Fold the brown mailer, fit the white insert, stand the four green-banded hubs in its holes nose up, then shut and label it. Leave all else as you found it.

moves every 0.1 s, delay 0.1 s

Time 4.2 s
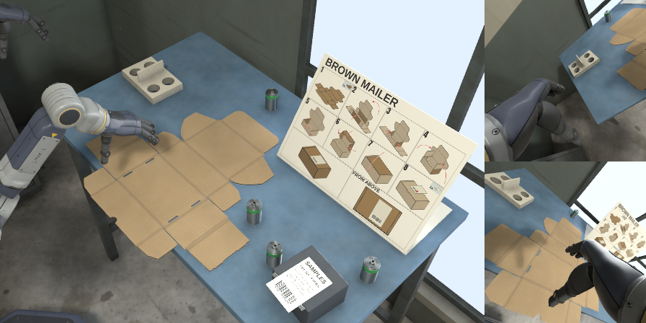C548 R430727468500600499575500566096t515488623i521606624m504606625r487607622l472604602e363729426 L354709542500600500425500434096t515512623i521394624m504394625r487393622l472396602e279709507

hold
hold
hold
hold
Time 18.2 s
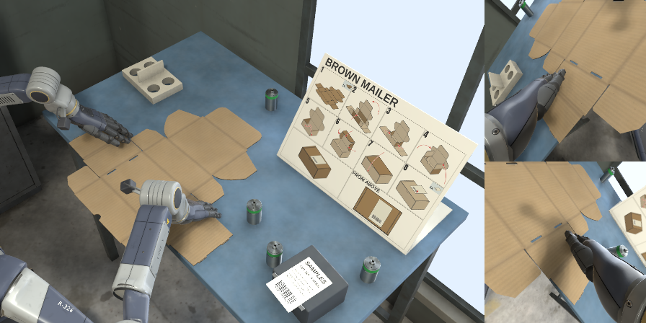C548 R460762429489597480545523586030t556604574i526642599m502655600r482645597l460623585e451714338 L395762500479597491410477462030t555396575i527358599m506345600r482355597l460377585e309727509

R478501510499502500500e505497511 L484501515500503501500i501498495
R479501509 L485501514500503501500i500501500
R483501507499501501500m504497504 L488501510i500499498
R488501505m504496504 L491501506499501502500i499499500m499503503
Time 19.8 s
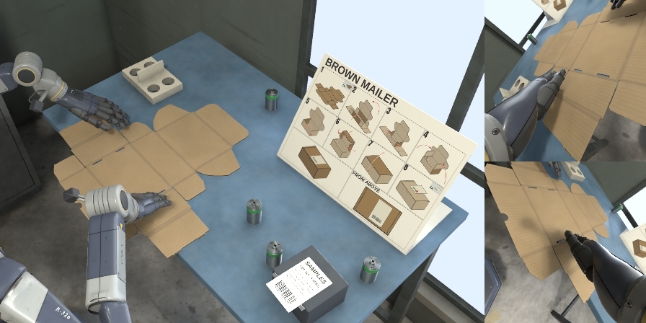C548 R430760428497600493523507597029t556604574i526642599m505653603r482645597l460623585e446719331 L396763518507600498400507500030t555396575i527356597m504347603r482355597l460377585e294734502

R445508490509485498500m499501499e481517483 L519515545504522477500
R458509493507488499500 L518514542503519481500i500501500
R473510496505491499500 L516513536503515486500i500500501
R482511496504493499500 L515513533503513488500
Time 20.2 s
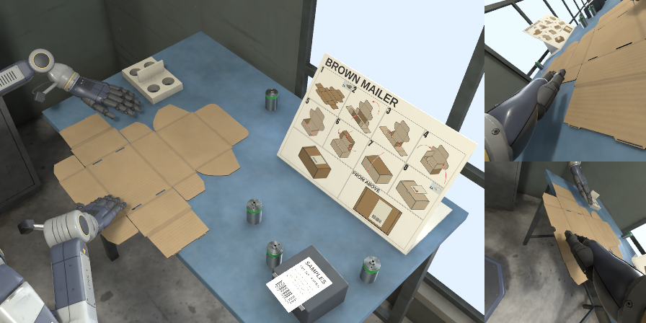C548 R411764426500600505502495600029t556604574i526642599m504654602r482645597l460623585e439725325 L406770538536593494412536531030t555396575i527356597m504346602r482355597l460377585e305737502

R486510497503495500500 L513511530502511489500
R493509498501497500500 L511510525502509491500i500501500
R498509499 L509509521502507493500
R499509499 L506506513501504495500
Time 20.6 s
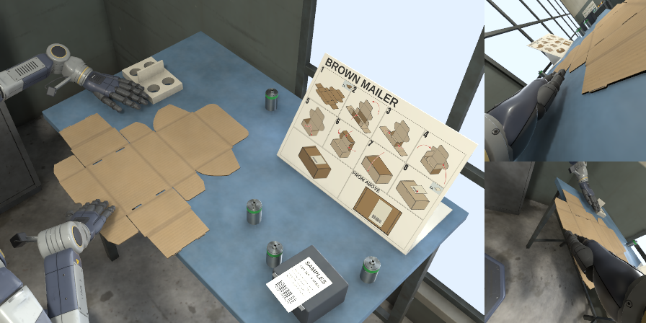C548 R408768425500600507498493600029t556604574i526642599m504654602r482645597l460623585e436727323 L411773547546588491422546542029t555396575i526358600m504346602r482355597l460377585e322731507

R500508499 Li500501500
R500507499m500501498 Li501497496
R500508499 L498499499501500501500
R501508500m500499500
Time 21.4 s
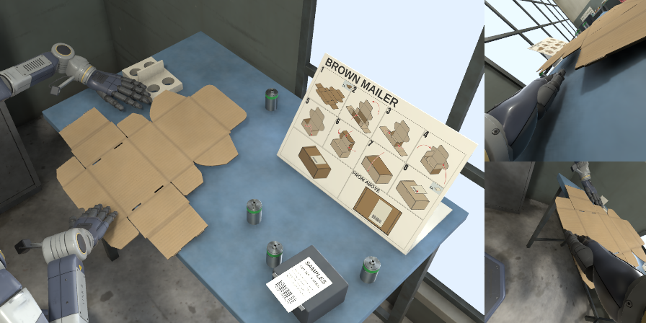C548 R408773426500600507498493600029t556604574i526642599m505654600r483645597l460623585e434728322 L411774549547588491423546544028t555396575i526360601m504346602r482355597l460377585e325730507

hold
hold
hold
Rm499498502
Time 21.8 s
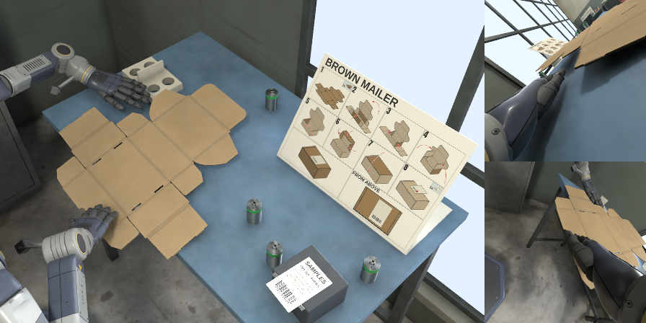C548 R408773426500600507498493600029t556604574i526642599m504654601r482645598l460623585e434728322 L411774549547588491423546543028t555396575i526359600m504346602r482355597l460377585e325730507

L500500498i500501500
Rm499498502 Li501497496
hold
Rm500498503
Li500497496
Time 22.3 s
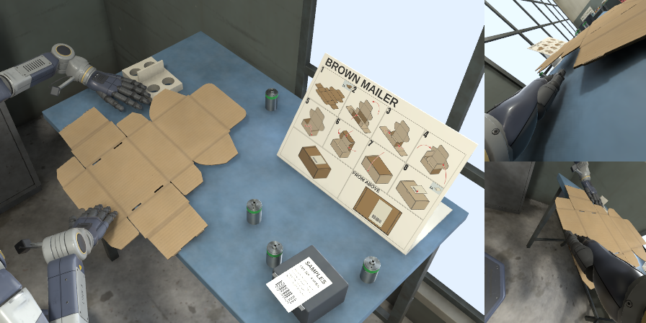C548 R408773426500600507498493600029t556604574i526642599m504653602r482645598l460623585e434728322 L412774548547588491423546543028t555396575i527359601m504346602r482355597l460377585e325730507

R500501499 L503498497i500501500
R500502499 L510497492i500497496
R500502499m499499501 L519497486501500499500
L526498480
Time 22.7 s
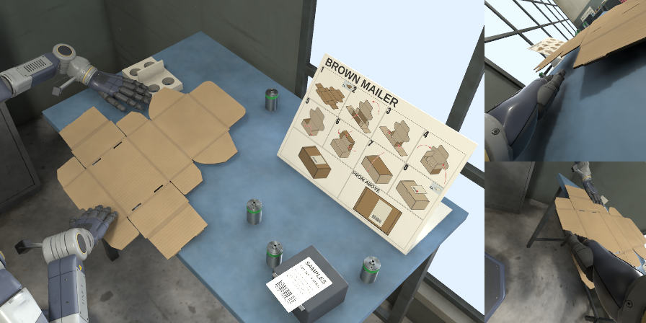C548 R408773426500600507499493600029t556604574i526642599m504653602r482645598l460623585e434728321 L416774545548587491423547544028t555396575i526360601m504346602r482355597l460377585e326731506

L530499475e507506495
L530499474i500501500e508505496
L527499476i500497497e509504496
Rr501500500 L520500482
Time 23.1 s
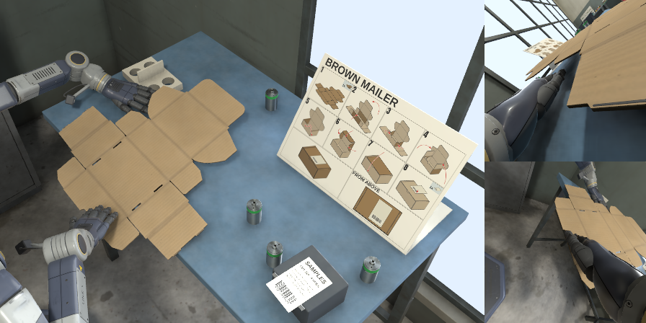C548 R408773426500600507498493600029t556604574i526642599m504654602r482645598l460623585e434729322 L428773536548587491423546544028t555396575i526361602m504346602r482355597l460377585e329734504

R499497500 L512500488
R500488500 L505499494i500500499
R502479503500501500500 Li500500499
R506473511502501500500m500500499 Li500500499m500503503
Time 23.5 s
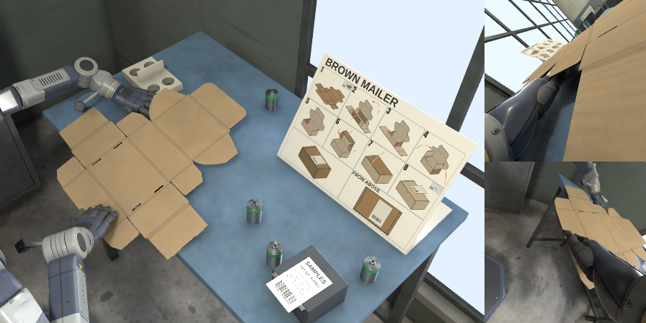C548 R409770426500600507499493600029t556604574i526642599m504653603r483645598l460623585e436727323 L433774532548587491423547544028t555396575i526359600m504347602r482355597l460377585e330734503

R510476521503502500500r499500500 Li501497496
R513489533505505500500m501501499 Lm500502501
R516500541507507500500 Lm500499498
R517505543508507499500 Lm500497496
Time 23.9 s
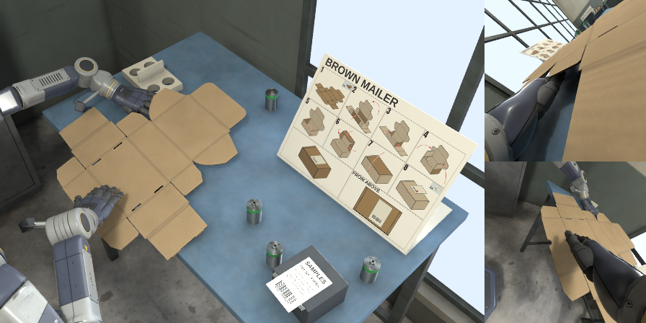C548 R414763437500599513504487599029t556604574i526642599m504653602r482645598l460623585e441732335 L433774532548587491423547544026t555396575i527360601m504350605r482355597l460377585e330734503

R516509542508506499500i500502498 Li500497496m500497496
R513516538506504499500i501502497
R509521530504503499500
R505521517e496509511
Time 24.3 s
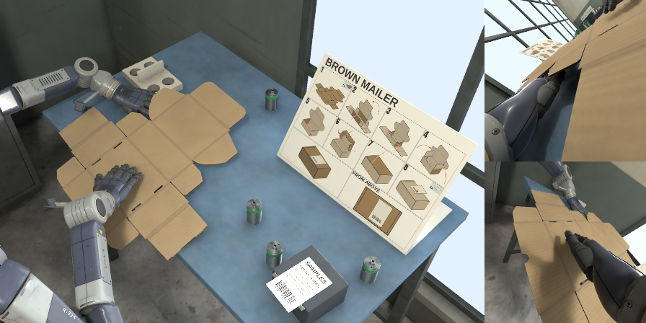C548 R421768455502598521512479597030t556604574i527644597m505653602r482645598l460623585e440740346 L433774532548587491423547544028t555396575i526360601m504347601r482355597l460377585e330734503

R502520507i500499500
R501520501
R500519499m499497503
R500517499m499496505r501498503 Lt500499499
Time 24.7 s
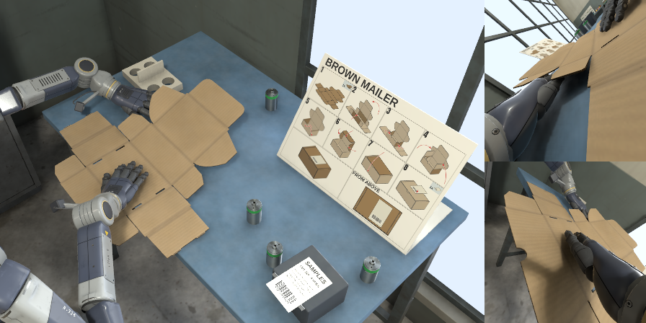C548 R422775459504597525513474596033t556604574i527645594m504657597r481647595l460623585e437743345 L432774532548587491423547544028t555397575i526360601m504347601r482355597l460377585e330734503

R500514498i500496505r501497504
R499512498m500495506 Lt500499498
Ri500495507m500494507r502494506 Lt501499498m500499500
Rm500493508r502494507 Lt500499498
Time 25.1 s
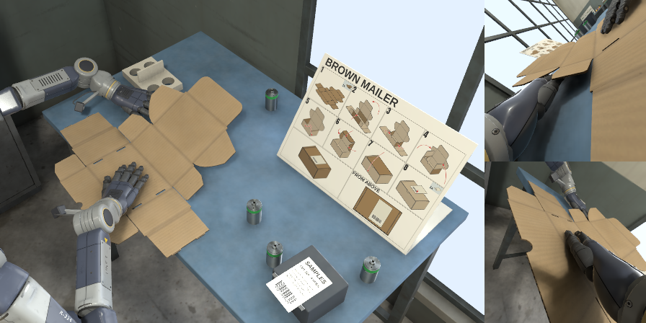C548 R422776459504596528513472595034t556604574i527646593m504658596r481648593l460623585e435744344 L432774532548587491423547544028t555396575i526360601m504347601r482355597l460377585e330734503

hold
Rm500493508r502495506
Ri500494507m500493509r502494507 Lm500499499
Ri500494508r502493508 L501497500501501499500
Ri500493508m500492510 L502495501504504498500m500499499
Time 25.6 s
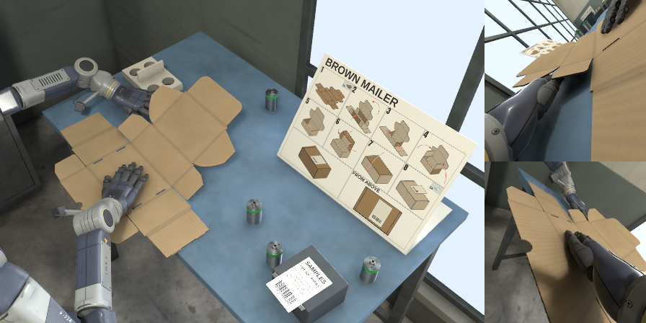C548 R422776460504596529512471595033t556604574i527646594m504657597r482647594l460623585e435745344 L433774532548587492423547544029t556396574i526359601m504345601r482355597l460377585e331734503

Ri500494507m500490512r502493508 L504492501507507496500m500499498
Rm501489513r502492509 L506490501510509494500
Ri500494507m501489513 L506488501511510492500
R499512497i500493508m501490511r503492509 L505486501512510491500m500501501
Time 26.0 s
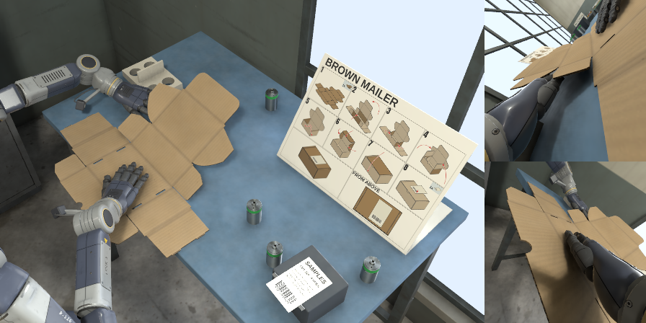C548 R422776460504596529512471595032t556604574i527645595m504656599r482646596l460623585e435745344 L435771533554584496433546558029t555396574i526359601m504345599r482355597l460377585e335731504

Rm500490511 L504486501511510490500
Rm500489512r503492509 L504486501511510489500m500502502
Ri500493508m500490511 L503485500511509489500m501501502
Rm500489511r502492508 L502485498510509489500t501500500
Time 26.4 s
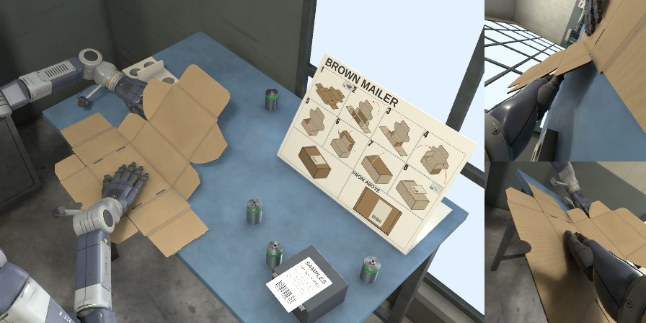C548 R422776460504595530512470595031t556604574i527644596m504656600r482646597l460623585e435745344 L438764534567574501450544575027t555396574i526359601m504347602r482355597l460377585e337729504

L502485497510509489500
Ri499492508r502493507 L502485497510509489500m500499499
Rm500487512r502492508 L501484497510510489500t502500499m500500499
L501483496511510489500i500501500m499500500
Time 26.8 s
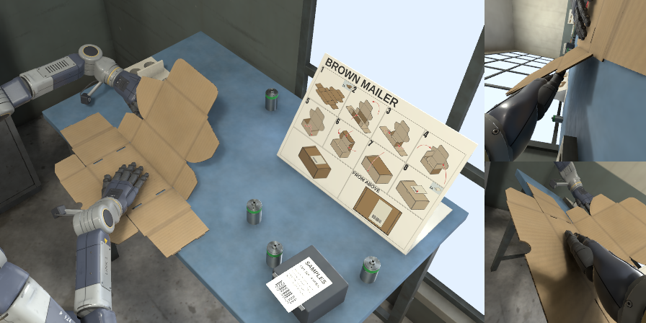C548 R422776460504595530512470595031t556604574i527644597m504655600r482645597l460623585e435745344 L439757533579562501469538587028t556396574i526359601m505346602r482355597l460377585e340727504

Ri500494506m500487513 L501483495511509490500t502501500i500497496
Ri500494506m500487513 L502482494511510490500t499500500m499500499e506488504
Rm501486513r503493507 L501481492511511493500t500500501m500500499
L498481488512512497500t499500500
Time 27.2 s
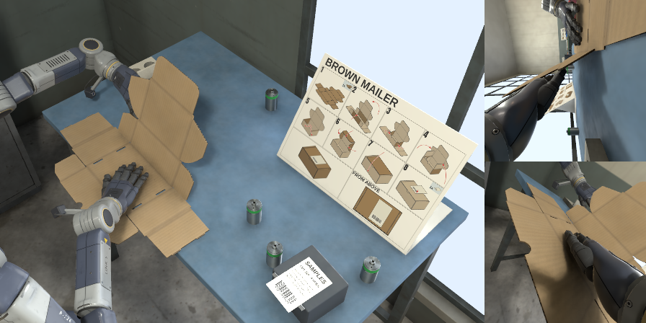C548 R422775460504595530512470595030t556604574i527643597m504654601r482645598l460623585e435744344 L440749531587548498488526596027t557396574i526360601m504348604r482355597l460377585e341723506

L496481485512512500500
Rm500486514 L494481485513510503500t499500500
L493482484514509505500t498499500i500501500
Rm500485514 L491483483514508506500i501497496
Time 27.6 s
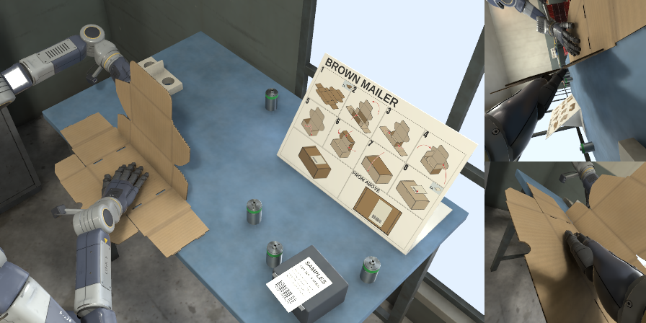C548 R422775460504595530512470595030t556604574i527643597m504654601r482645598l460623585e435745344 L439741524586550493504506600029t557397574i526359601m504348603r482355597l460377585e339720508

L486485479515506507500
L479489474516504507500t499499499m500499499e473500508
Ri499494506m500485515 L473497471514501506500t498499499e468506506
Rm500484515 L470504470511499506500t495497499i501496494e467511502
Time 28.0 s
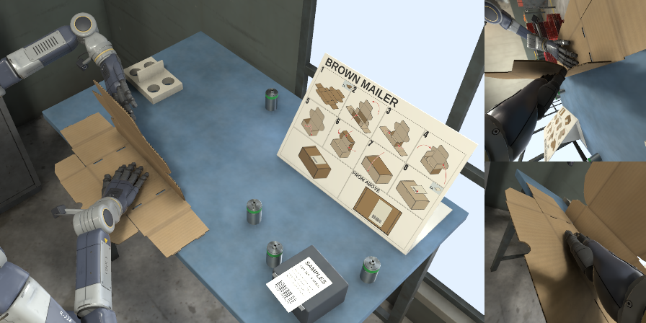C548 R422775460504595530512470595030t556604574i527643597m505654601r482644598l460623585e435744344 L431737515581559501512483598030t561399575i526360602m504347602r482355597l460377585e328721511

Rm500485515 L473508474507498505500i502495493e473511499
L480508481502497505500t492495497i502495493
Ri498495505 L488505489t490494497i502495492
Ri498495505m497486513 L495502494t489494497i502495492
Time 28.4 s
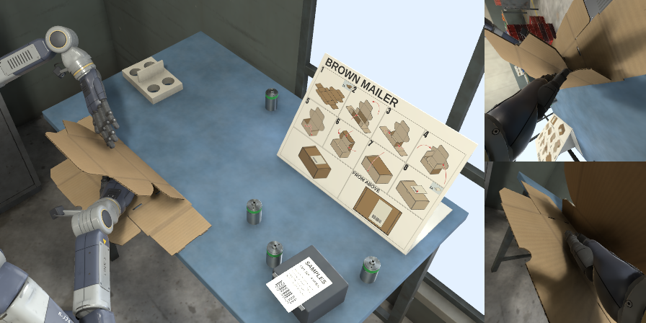C548 R421775460504595531511469594028t556604574i528642598m507653603r484643599l460623585e434744343 L421741507577563510509473596033t563401576i525359601m504347602r482355597l460377585e318725510

Rm496486513r500495505 L498500496499500502500t488493496i503495492
Ri497496505m495487512 L499499497t487493496i503495491
Rr499496505 L499498497498500502500t484492495i504496491
Ri497497503m495487512r499496504 Lt483492495i504496491
